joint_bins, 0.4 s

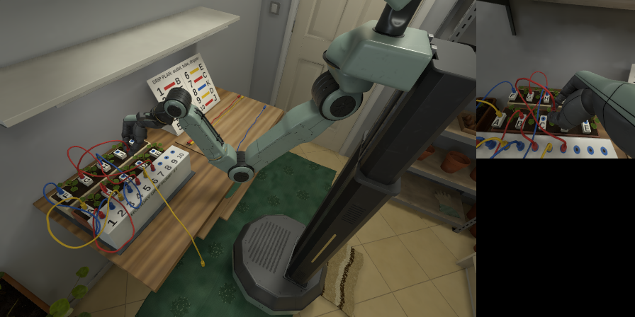R joints -29 32 117 -8 -103 50, 629 321 1040, 13 49 -86, 97 -26 0, 1, tips 20 42 149, 22 69 150, 8 54 76, -13 52 67. Torso joints 569. Base. Camera 79 674 1613, 27 -64 -72, -88 -46 9

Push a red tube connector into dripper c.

135 115 109 133 160 128 1 128 128 128 128 128 128 128 128 128 128 128 128 128 128 128 128
